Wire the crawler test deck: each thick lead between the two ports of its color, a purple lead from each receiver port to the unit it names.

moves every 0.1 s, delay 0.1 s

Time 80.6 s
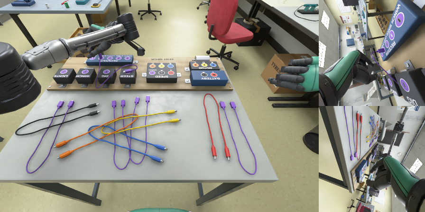C551 R580569334478557579404500473012t515527624i515566625m507543574r490540566l479539560e627541221 L426579383420556478529504404012t515473624i515434625m507457574r490460566l479460559e430540298 E500540

B484448500
B484450500
B485454500
B487458501
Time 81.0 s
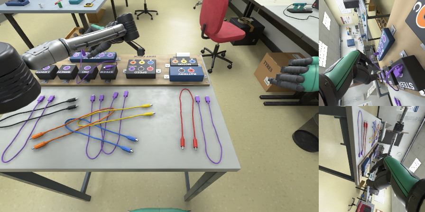C551 R580569334478557579404500473012t515527624i515566625m507543574r490540566l479539560e624541222 L426578383420556478529504404012t515473624i515434625m507457574r490460566l479460559e427540299 E500540

B489465501
R498499500 B491471500
B493479500
B496486500
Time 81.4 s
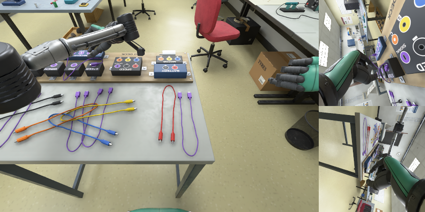C551 R580569334478557579404500473012t515527624i515566625m507543574r490540566l479539560e624541222 L426578383420556478529505404012t515473624i515434625m507457574r490460566l479460559e427540299 E500540

hold
hold
hold
hold
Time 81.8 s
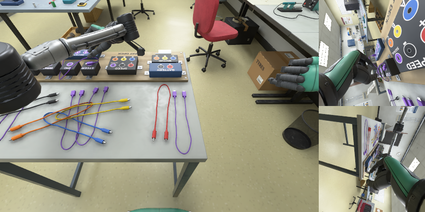C551 R580569334478557579404500473012t515527624i515566625m507543574r490540566l479539560e624541222 L426578383420556478529504404012t515473624i515434625m507457574r490460566l479460559e427540299 E500540

hold
hold
L499504499t500498500i500501500
L498510499t501492498i501507498m500500499r500500499l500500499
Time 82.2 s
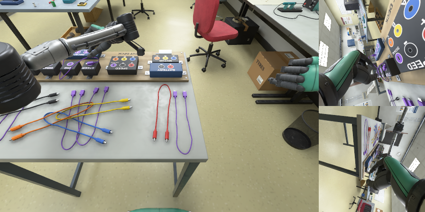C551 R580569334478557579404500473012t515527624i515566625m507543574r490540566l479539560e624541222 L426579383420556478529504405012t515473624i515434625m507457574r490460566l479460559e427540299 E500540

L497515499501501500500t500498500i500501500m499500500r499500500l500501500
L497517500t501492498i501507498m500500499r500500499l500500499
L498518499t499503501i499498501m500500501r500500501l500500501
L499517499
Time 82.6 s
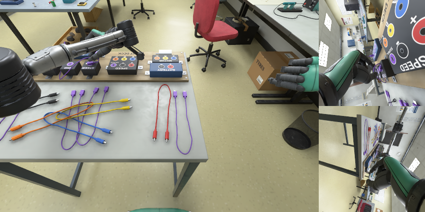C551 R580569334478557579404500473012t515527624i515566625m507543574r490540566l479539560e624541222 L425584383420556479529505404006t515468624i516437624m506457574r490460565l479461559e426543298 E500540

L500513500
L499509500
L500504500t500501500
hold
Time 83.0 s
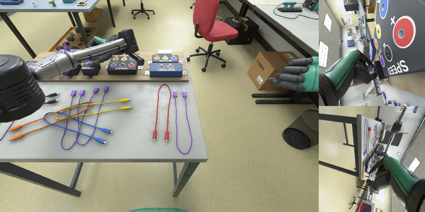C551 R580569334478557579404500473012t515527624i515566625m507543574r490540566l479539560e624541222 L425589383420556479528505404009t513470624i515436625m506457574r490460566l479461560e427545298 E500540

L499502500t503502500
Lt504502500
hold
Lt503497500i500504500
Lt503497501
Li501505500
Lt503496501i501506500
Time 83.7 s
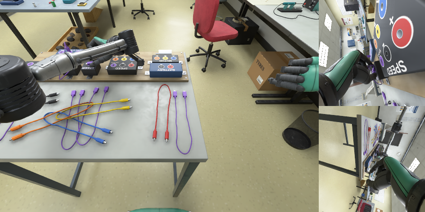C551 R580569334478557579404500473012t515527624i515566625m507543574r490540566l479539560e624541222 L425589383420556480528506404008t513470624i515436626m506457574r490460566l479461560e427546298 E500540

Lt503494500i501507500
Lt502493500i501508500
Lt502492499i501509499
Lt502495499i501508498
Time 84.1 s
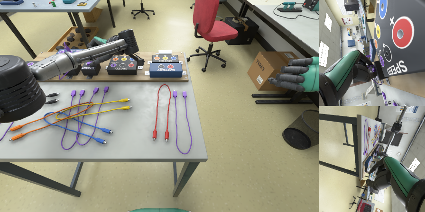C551 R580569334478557579404500473012t515527624i515566625m507543574r490540566l479539560e624541222 L425589383420556480528506404003t513466625i515439627m506457574r490460566l479461560e427546298 E500540

Lt503489496i503514495m500500498r500500498l500500498
Lt504483494i504520492m500500497r500500497
Lt504481493i504522491m500500497l501500497
L500503499t503482494m500500497r500500497
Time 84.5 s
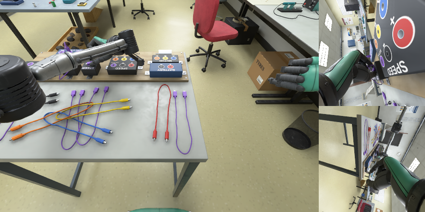C551 R580569334478557579404500473012t515527624i515566625m507543574r490540566l479539560e624541222 L425589383420556480528506404001t514464624i516440627m506456573r490460565l478461558e427546298 E500540

Lm500500497r500500497l501499498
Lm500500497r500500497l501500498
Lm500500497r500500497l500500498
hold
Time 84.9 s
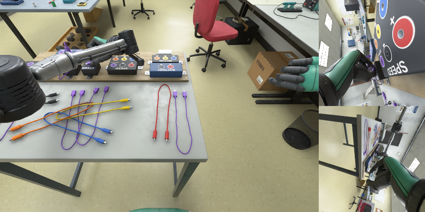C551 R580569334478557579404500473012t515527624i515566625m507543574r490540566l479539560e624541222 L425589383420556480528506404000t513464624i515440627m507456569r490460561l479460556e427546298 E500540

Lm500500497r500499497l500500498
hold
Lm500500497r500499498l500499498
L500501499500501498500
L500494499501501492500m500499498r499499498
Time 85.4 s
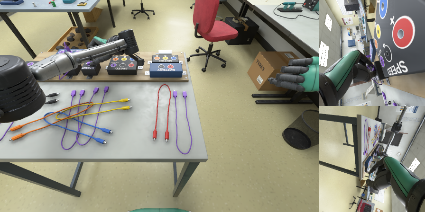C551 R580569334478557579404500473012t515527624i515566625m507543574r490540566l479539560e624541222 L425589383420556480528506404000t513464624i515440627m507456565r490459558l479460553e427546298 E500540

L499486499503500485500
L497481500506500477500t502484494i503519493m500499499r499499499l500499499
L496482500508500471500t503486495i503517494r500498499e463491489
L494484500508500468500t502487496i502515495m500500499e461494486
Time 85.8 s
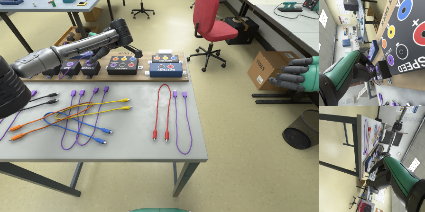C551 R580569334478557579404500473012t515527624i515566625m507543574r490540566l479539560e624541221 L425585383431570483529505404001t513464625i516441626m507455563r490458556l478459552e419543296 E500540

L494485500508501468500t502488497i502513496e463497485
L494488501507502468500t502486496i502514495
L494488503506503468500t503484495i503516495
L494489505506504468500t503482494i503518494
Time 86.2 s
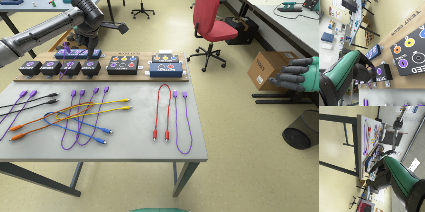C551 R580569334478557579404500473012t515527624i515566625m507543574r490540566l479539560e624541222 L425581383468594493529503404002t513465625i516442626m507455563r490457556l478458551e404542290 E500540

L493489508505506468500t503480493i504519493
L493492512505508469500i503520492
L492496515504509469500
L491505511504511469500
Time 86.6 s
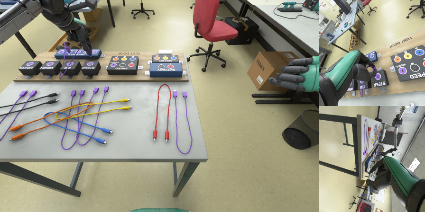C551 R580569334478557579404500473012t515527624i515566625m507543574r490540566l479539560e624541222 L424576387510599501522499403001t513465625i518442627m507455562r490457556l478458551e396545284 E500540

L490510504504512470500
L490513491503511475500
L492513482502509481500e486515482
L495510480502505489500t504483494i503517493
